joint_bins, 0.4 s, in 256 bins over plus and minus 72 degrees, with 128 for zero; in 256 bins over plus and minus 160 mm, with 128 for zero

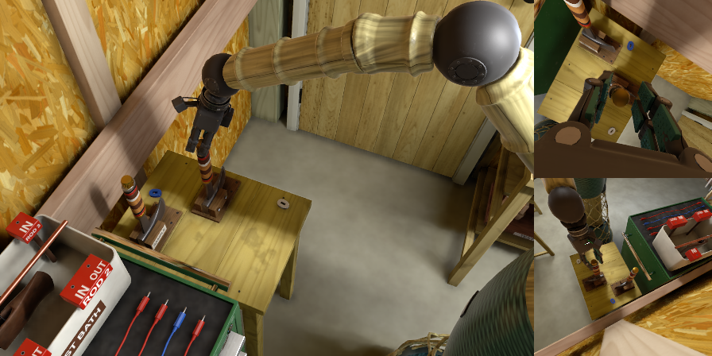R joints 141 -15 10 82 15 -39 157, 883 61 300, 27 16 -95, 52 -86 0, 40. Torso joints 560. Camera 285 525 1215, 36 -43 -82, -76 -65 0

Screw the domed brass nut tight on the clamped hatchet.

120 126 127 111 116 97 124 92 127
